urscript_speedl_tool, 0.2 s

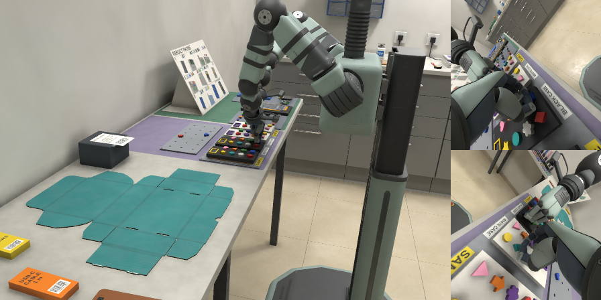R 132 525 1572, 0 100 -1, -28 -1 -96, 0, tips 14 33 91, 16 42 92, 6 37 55, -8 36 48. L 135 536 1472, 1 100 1, -27 1 -96, 0, tips 15 -32 88, 17 -41 89, 5 -37 56, -8 -35 50. Base. Camera 557, 1 36 93, 100 -4 0

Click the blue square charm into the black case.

speedl(in_tool([-0.005, 0.000, 0.002, 0.00, 0.00, 0.00]), a=5) # right
rq_move(253) # right
set_thumb([0.000, 0.000, 0.000]) # right
set_index([0.000, 0.000, 0.000]) # right
set_middle([0.000, 0.000, 0.000]) # right
set_ring([0.000, -0.002, 0.007]) # right
speedl(in_tool([0.000, 0.000, 0.000, 0.00, 0.00, 0.00]), a=5) # left
rq_move(255) # left
set_thumb([0.000, 0.000, 0.000]) # left
set_index([0.000, 0.000, 0.000]) # left
set_middle([0.000, 0.000, 0.000]) # left
set_ring([0.000, 0.000, 0.000]) # left
set_base([0.000, 0.000, 0.00])
